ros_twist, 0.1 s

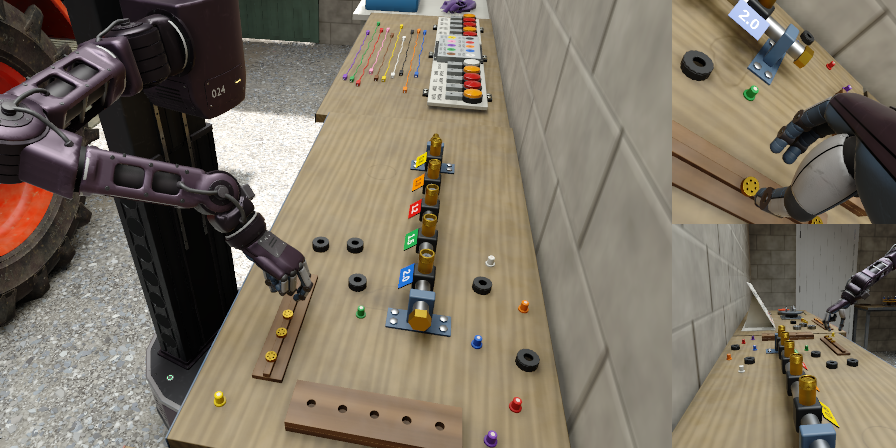R 429 -276 916, 0 1 -100, 98 18 0, 30, tips 12 18 105, 20 60 106, 5 60 106, -8 33 55, -18 33 50. Base. Camera 783 -764 1495, -38 71 -60, 88 48 0

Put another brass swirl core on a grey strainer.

twist: {linear: {x: 0.000, y: -0.005, z: 0.000}, angular: {x: 0.00, y: 0.00, z: 0.00}}
gripper: {position: 0.030}
thumb: {thumb_x: 0.000, thumb_y: 0.000, thumb_z: 0.000}
index: {index_x: 0.000, index_y: 0.000, index_z: 0.000}
middle: {middle_x: 0.000, middle_y: 0.000, middle_z: 0.000}
ring: {ring_x: 0.000, ring_y: 0.000, ring_z: 0.000}
little: {little_x: 0.000, little_y: 0.000, little_z: 0.000}
cmd_vel: {linear: {x: 0.000, y: 0.000}, angular: {z: 0.00}}
